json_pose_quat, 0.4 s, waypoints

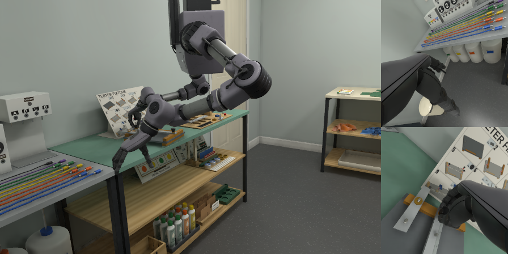R 321 -447 72, 1 1 -100, 76 -65 0, 18, tips 13 31 124, 22 61 124, 5 66 126, -12 42 56, -28 39 51. L 321 390 133, 0 0 -100, -100 0 0, 96, tips 15 12 123, 26 -105 124, 5 -106 125, -16 -106 122, -40 -102 103. Base. Camera 284 1428 541, -16 -95 -26, -98 17 -4
{"right": {"position": [0.321, -0.447, 0.072], "rotation": [0.002, -0.909, -0.418, -0.006], "gripper": 0.018, "thumb": [0.013, 0.031, 0.124], "index": [0.022, 0.061, 0.124], "middle": [0.005, 0.066, 0.126], "ring": [-0.012, 0.042, 0.056], "little": [-0.028, 0.039, 0.051]}, "left": {"position": [0.321, 0.390, 0.133], "rotation": [0.000, -0.707, 0.707, 0.000], "gripper": 0.096, "thumb": [0.015, 0.012, 0.123], "index": [0.026, -0.105, 0.124], "middle": [0.005, -0.106, 0.125], "ring": [-0.016, -0.106, 0.122], "little": [-0.040, -0.102, 0.103]}, "base": [0.000, 0.000, 0.000]}

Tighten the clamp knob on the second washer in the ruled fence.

{"right": {"position": [0.318, -0.447, 0.072], "rotation": [0.002, -0.853, -0.521, -0.003], "gripper": 0.021, "thumb": [0.013, 0.028, 0.124], "index": [0.022, 0.063, 0.125], "middle": [0.005, 0.069, 0.126], "ring": [-0.012, 0.041, 0.057], "little": [-0.028, 0.038, 0.052]}, "left": {"position": [0.320, 0.390, 0.133]}, "base": [0.000, -0.001, 0.000]}
